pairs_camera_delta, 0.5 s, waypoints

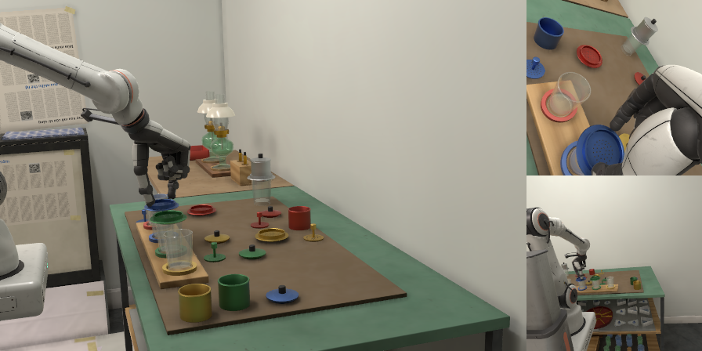R -246 45 1534, 6 98 19, 56 -19 81, 31, tips 21 30 177, 22 104 178, 9 62 100, -14 58 89, -31 56 80. Base. Camera 1270, -3 -98 -21

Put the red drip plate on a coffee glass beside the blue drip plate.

position x=+8 y=-38 z=+32 rotation rx=+0.0 ry=-0.3 rz=+0.0 grip=+1 thumb thumb_x=+0 thumb_y=-1 thumb_z=+0 index index_x=+0 index_y=+0 index_z=+0 middle middle_x=+0 middle_y=+0 middle_z=+4 ring ring_x=+0 ring_y=-1 ring_z=+4 little little_x=+1 little_y=+0 little_z=+4 | base forward=+0 left=+0 turn_left=+0.0
